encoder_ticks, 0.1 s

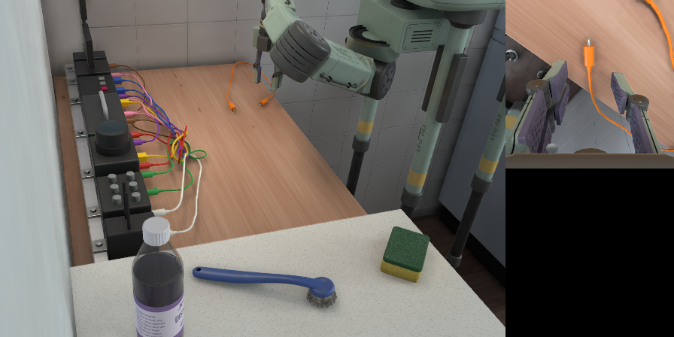R joints -37 112 63 140 -124 -89 -147, 426 -181 71, 0 0 -100, 63 -77 0, 47. Torso joints 575. Base. Camera 967 1104 714, -31 -77 -56, -94 33 7
1632,3322,2770,3635,640,1032,374,47,575,0,0,2048

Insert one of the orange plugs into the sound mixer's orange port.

1632,3317,2784,3640,648,1039,369,31,575,0,0,2048
